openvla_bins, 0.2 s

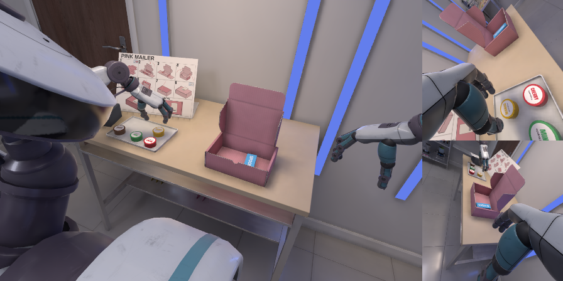R 409 78 676, -5 82 58, -58 -49 65, 110, tips 21 -8 153, 30 123 154, 6 123 155. L -243 -100 1075, -1 59 81, -99 -9 5, 62, tips 21 -17 154, 30 -99 155, 6 -99 154. Base. Camera 1445, 4 -81 -58

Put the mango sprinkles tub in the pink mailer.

128 128 128 128 128 128 235 128 128 128 128 128 128 128 128 128 129 148 145 128 127 127 148 129 131 128 128 125 128 128 124 128 128 128 128
